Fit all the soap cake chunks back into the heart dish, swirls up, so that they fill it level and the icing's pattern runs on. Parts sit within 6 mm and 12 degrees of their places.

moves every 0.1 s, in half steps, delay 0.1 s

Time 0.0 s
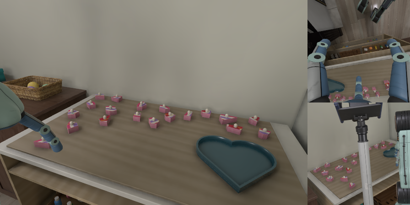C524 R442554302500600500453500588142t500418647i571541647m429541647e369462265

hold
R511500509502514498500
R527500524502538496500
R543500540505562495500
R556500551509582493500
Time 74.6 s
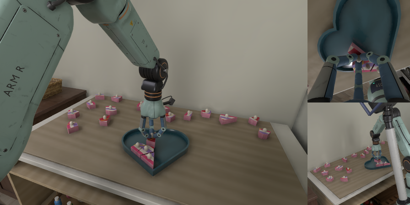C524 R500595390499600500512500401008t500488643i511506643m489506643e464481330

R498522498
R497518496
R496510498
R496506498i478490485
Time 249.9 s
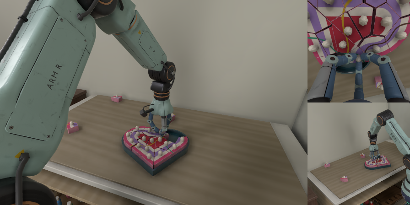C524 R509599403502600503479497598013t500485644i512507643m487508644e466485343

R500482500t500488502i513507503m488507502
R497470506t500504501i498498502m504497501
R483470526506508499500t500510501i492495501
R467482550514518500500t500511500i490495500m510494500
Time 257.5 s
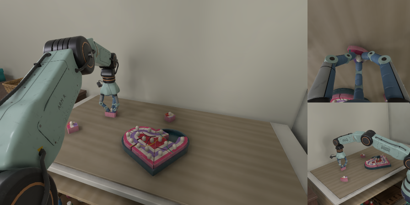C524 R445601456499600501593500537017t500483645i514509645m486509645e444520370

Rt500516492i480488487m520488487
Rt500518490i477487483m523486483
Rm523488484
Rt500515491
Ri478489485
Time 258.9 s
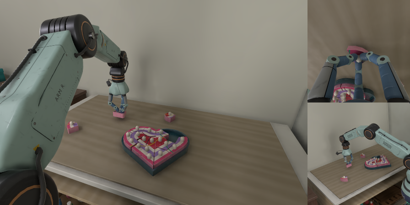C524 R461597446499600501597500526008t500488643i511505643m489506643e449507363

R595482437500520500500
R593472437500520500500
R590468439498520500500
R590472441498520498500
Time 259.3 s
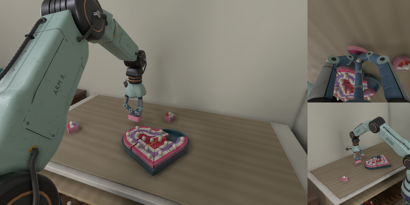C524 R482593432499600502599501510008t500488643i511505643m489506643e457496355

R592476441498522498500
R592476439498522500500
R590480441500520500500i477490485
R583496446500518500500
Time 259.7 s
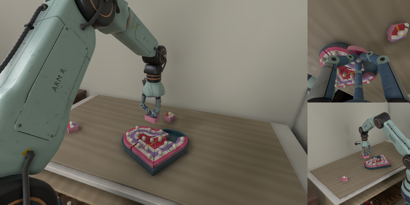C524 R503587419499600501600501494008t500488643i511505643m489506643e465490348

R568512454498514500500
R542524471498508500500
R520528488500504498500
R506522497500502498500
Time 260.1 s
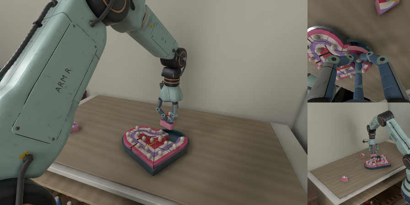C524 R517589410499600501599501484008t500488643i511505643m489506643e472489345

R502510498
R500502500
hold
hold
R500500500
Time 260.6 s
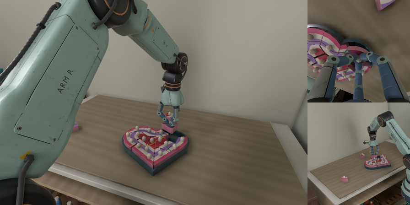C524 R518592409500600501598501483008t500488643i511505643m489506643e472489346

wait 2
R496500501496500500500
R494500501494500497500
R494504501494500497500
R496506500t500514492i477491484m523489484
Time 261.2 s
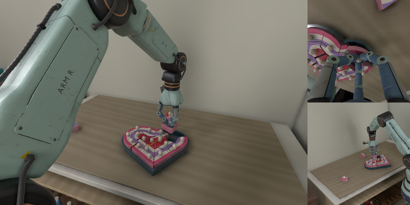C524 R518592409501600499598499483008t500488643i511505643m489506643e472490347

R500508500
R500508500
R500506500
hold
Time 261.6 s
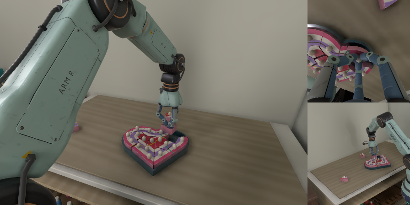C524 R517594409501600498598499483008t500489643i511506643m489506643e472491348

hold
hold
hold
R498512498500498498500
R496522498500498496500
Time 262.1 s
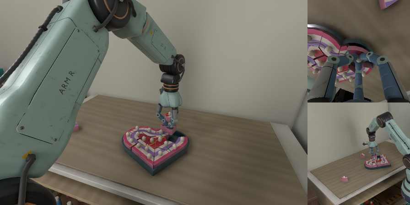C524 R517594409501600498599499483008t500489643i511506643m489506643e472491348

R494522503500498496500
R491516505
R491512505
R494508503
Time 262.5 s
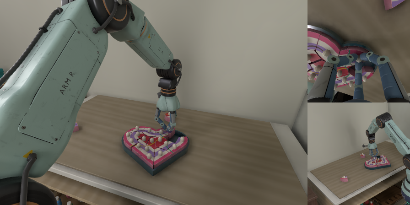C524 R516599410503600498599496484008t500489643i511506643m489506644e471492349

R496504501
hold
hold
Rt500510495i482492489m519492489
R498500500t500503498i493497497m507497497
